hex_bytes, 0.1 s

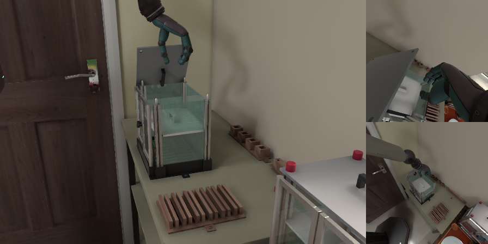R -29 159 962, -3 100 1, 98 3 17, 26, tips 15 26 124, 21 67 125, 4 67 125, -12 68 122, -27 70 109. Base. Camera 506, 0 35 94, 100 1 0

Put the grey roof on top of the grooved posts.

7FA7F57778408198DDBB0800800800800800800800800800800800800800800800800800800
